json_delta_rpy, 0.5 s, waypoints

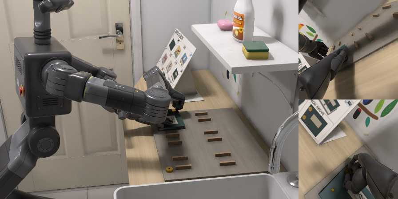R 543 -101 803, -1 1 -100, 100 4 -1, 8, tips 16 30 107, 19 63 108, 6 43 64, -10 41 57, -21 41 52. L 383 -178 769, 22 -5 -98, -95 20 -22, 30, tips 56 -104 74, 26 -144 97, 4 -153 102, -18 -145 97, -40 -123 85. Base. Camera -217 -1505 1560, 38 83 -40, 90 -43 -3

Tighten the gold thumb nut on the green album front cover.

{"right": {"position": {"x": -0.9, "y": 1.3, "z": -0.9}, "rotation": {"roll": -0.4, "pitch": -0.2, "yaw": -26.5}, "grip": 0.00, "thumb": {"thumb_x": 4.1, "thumb_y": 20.2, "thumb_z": -11.2}, "index": {"index_x": 3.0, "index_y": -21.9, "index_z": -15.0}, "middle": {"middle_x": 0.0, "middle_y": 0.8, "middle_z": -1.3}, "ring": {"ring_x": -0.5, "ring_y": 2.4, "ring_z": -1.3}, "little": {"little_x": -0.2, "little_y": 1.5, "little_z": -1.4}}, "left": {"position": {"x": -2.8, "y": 1.6, "z": -10.0}, "rotation": {"roll": 0.8, "pitch": 3.8, "yaw": -0.2}, "grip": 0.15, "thumb": {"thumb_x": 0.0, "thumb_y": 0.6, "thumb_z": 0.4}, "index": {"index_x": 0.0, "index_y": 0.2, "index_z": 0.2}, "middle": {"middle_x": 1.2, "middle_y": 25.7, "middle_z": 20.7}, "ring": {"ring_x": 0.0, "ring_y": 0.1, "ring_z": 0.2}, "little": {"little_x": -0.1, "little_y": 0.3, "little_z": 0.4}}, "base": {"forward": 0.1, "left": 0.0, "turn_left": 0.0}}
